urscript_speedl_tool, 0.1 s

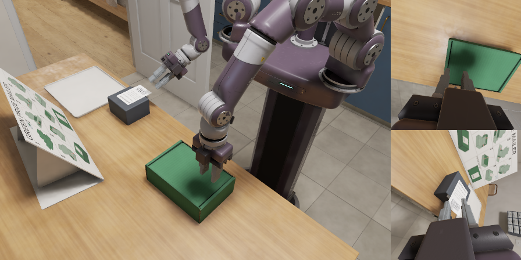R -132 671 983, -74 56 -37, -59 -81 -5, 27. L 60 657 537, 1 100 0, -74 1 67, 30. Base. Camera 1617, 2 68 73, 100 -3 0

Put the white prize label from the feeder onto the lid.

speedl(in_tool([-0.138, -0.007, -0.044, -0.50, 0.58, -0.57]), a=5) # right
rq_move(182) # right
speedl(in_tool([0.000, 0.000, 0.000, 0.00, 0.00, 0.00]), a=5) # left
rq_move(174) # left
set_base([0.000, 0.000, 0.00])
